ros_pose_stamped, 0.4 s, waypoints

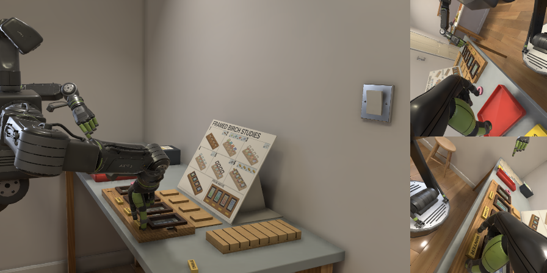R 324 -317 39, 6 1 -100, 0 100 1, 40, tips 15 8 124, 15 82 125, 6 43 74, -10 40 65, -22 39 59. L 315 335 164, 42 -4 -91, 9 100 0, 38, tips 15 -11 125, 15 -82 125, 6 -44 74, -10 -41 66, -21 -39 60. Base. Camera -1 -1382 461, 43 89 -16, 90 -44 3
right_pose: {position: {x: 0.3240, y: -0.3165, z: 0.0392}, orientation: {x: -0.002, y: 1.000, z: 0.005, w: 0.028}}
right_gripper: {position: 0.0399}
right_thumb: {thumb_x: 0.0152, thumb_y: 0.0078, thumb_z: 0.1241}
right_index: {index_x: 0.0154, index_y: 0.0820, index_z: 0.1254}
right_middle: {middle_x: 0.0063, middle_y: 0.0433, middle_z: 0.0740}
right_ring: {ring_x: -0.0103, ring_y: 0.0404, ring_z: 0.0654}
right_little: {little_x: -0.0216, little_y: 0.0392, little_z: 0.0589}
left_pose: {position: {x: 0.3154, y: 0.3354, z: 0.1643}, orientation: {x: 0.042, y: 0.976, z: -0.009, w: 0.215}}
left_gripper: {position: 0.0376}
left_thumb: {thumb_x: 0.0153, thumb_y: -0.0106, thumb_z: 0.1245}
left_index: {index_x: 0.0151, index_y: -0.0824, index_z: 0.1253}
left_middle: {middle_x: 0.0063, middle_y: -0.0439, middle_z: 0.0744}
left_ring: {ring_x: -0.0097, ring_y: -0.0406, ring_z: 0.0663}
left_little: {little_x: -0.0214, little_y: -0.0392, little_z: 0.0598}
base: {forward: 0.0000, left: 0.0000, turn_left: 0.000}

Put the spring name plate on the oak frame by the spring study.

right_pose: {position: {x: 0.3277, y: -0.3336, z: 0.0762}, orientation: {x: 0.007, y: 1.000, z: 0.006, w: 0.026}}
right_gripper: {position: 0.0422}
right_thumb: {thumb_x: 0.0152, thumb_y: 0.0070, thumb_z: 0.1242}
right_index: {index_x: 0.0154, index_y: 0.0861, index_z: 0.1254}
right_middle: {middle_x: 0.0063, middle_y: 0.0434, middle_z: 0.0745}
right_ring: {ring_x: -0.0103, ring_y: 0.0403, ring_z: 0.0662}
right_little: {little_x: -0.0206, little_y: 0.0391, little_z: 0.0597}
left_pose: {position: {x: 0.3152, y: 0.3353, z: 0.1644}, orientation: {x: 0.042, y: 0.976, z: -0.010, w: 0.215}}
left_gripper: {position: 0.0378}
left_thumb: {thumb_x: 0.0153, thumb_y: -0.0108, thumb_z: 0.1244}
left_index: {index_x: 0.0151, index_y: -0.0826, index_z: 0.1253}
left_middle: {middle_x: 0.0063, middle_y: -0.0439, middle_z: 0.0745}
left_little: {little_x: -0.0211, little_y: -0.0393, little_z: 0.0597}
base: {forward: 0.0000, left: 0.0001, turn_left: 0.000}
